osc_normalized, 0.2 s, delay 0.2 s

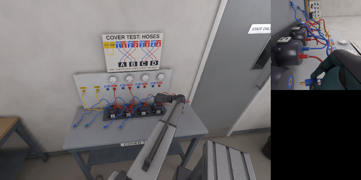R 188 -754 988, 57 -54 -62, 81 52 28, 0, tips 12 39 121, 20 60 122, 7 33 70, -8 29 63, -17 28 69. Base. Head -64 35. Camera -10 89 1696, 35 -74 -58, -90 -43 0

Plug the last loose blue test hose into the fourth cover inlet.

[-0.006, -0.001, -0.011, 0.026, -0.053, -0.001, 0.99, 0.000, 0.000, 0.000, 0.000, 0.000, 0.000, 0.000, 0.000, 0.000, 0.000, 0.000, 0.000, 0.000, 0.000, 0.000, 0.000, 0.000, 0.000, 0.000, 0.000]
